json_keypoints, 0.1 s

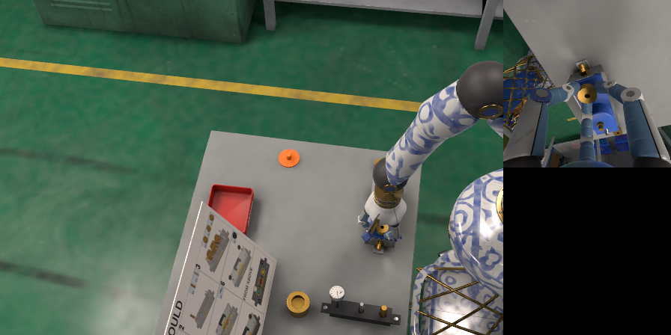R 378 46 73, -1 -1 -100, 63 -78 0, 24, tips 0 -21 146, 19 10 146, -16 9 146. Base. Camera 417 793 1558, 17 -50 -85, -98 -19 -9
{"arm": {"points": [379.4, 47.1, 192.6, 364.6, 63.0, 72.6, 392.3, 28.8, 72.7], "thumb": [0.0, -20.6, 146.4], "index": [18.8, 9.8, 146.4], "middle": [-16.0, 8.7, 146.2]}, "base": [0.0, 0.0, 0.000]}

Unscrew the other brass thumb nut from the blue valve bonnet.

{"arm": {"points": [379.9, 45.0, 192.3, 365.4, 49.5, 72.4, 392.1, 38.3, 72.3], "thumb": [0.0, -11.9, 143.1], "index": [7.9, 3.6, 141.5], "middle": [-5.7, 3.8, 141.3]}, "base": [0.0, -0.1, 0.000]}
